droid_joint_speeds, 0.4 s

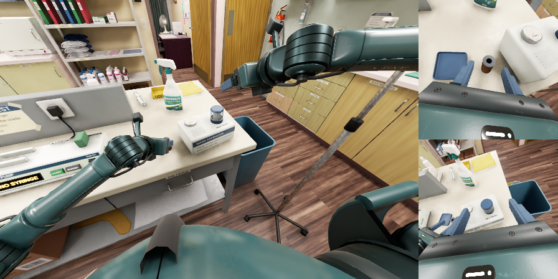R joints 141 60 -124 130 -118 56 73, 497 -207 272, 83 13 -54, 15 -99 -1, 88. L joints 45 31 -55 118 -160 77 46, 523 64 70, 75 -25 -61, -33 -94 -1, 61. Torso joints 363. Base. Camera 110 -20 437, 71 -18 -68, -24 -97 0

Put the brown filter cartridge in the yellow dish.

[0.00, 0.00, 0.00, 0.00, 0.00, 0.00, 0.00, 0.20, 0.01, -0.18, -0.07, -0.47, -0.09, -0.31, -0.08, 0.44, 0.000, 0.000, 0.000, 0.000]
